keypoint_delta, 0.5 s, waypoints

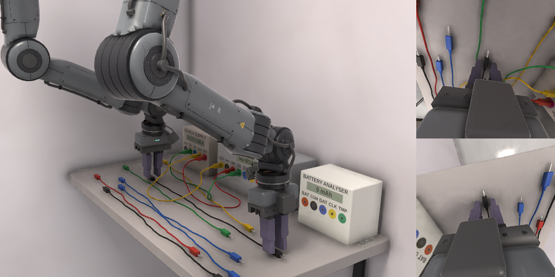R 139 453 901, 5 100 -8, -83 0 -56, 22. L -160 450 1347, -6 99 8, 84 0 55, 22. Base. Camera 476, 0 25 97, 100 -1 0

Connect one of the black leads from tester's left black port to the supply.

R500508499482500489518500513 L499509501482501488519501512 B500500500
